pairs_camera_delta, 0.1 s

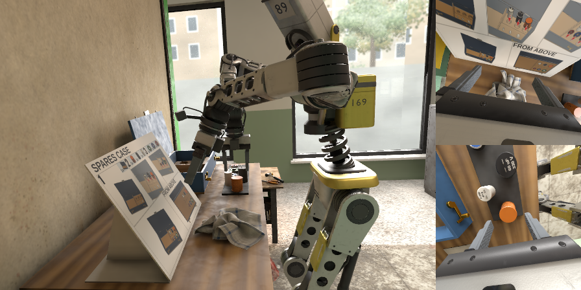R 69 86 1128, 6 98 20, 99 -4 -11, 68. L -64 72 804, -36 90 23, 11 -20 97, 110. Base. Camera 403, -6 -98 -19

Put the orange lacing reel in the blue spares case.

R: position x=+0 y=+3 z=+1 rotation rx=+0.0 ry=-0.1 rz=+0.0 | base forward=+0 left=+0 turn_left=+0.0
